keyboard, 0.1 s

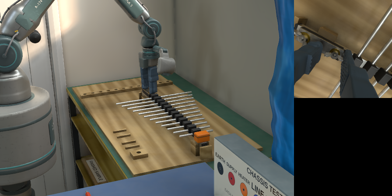R -6 612 1838, 0 100 0, 53 0 -85, 37. Base. Camera 707, -2 33 94, 100 5 0

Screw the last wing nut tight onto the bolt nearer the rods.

> d2 w1 q7 z8
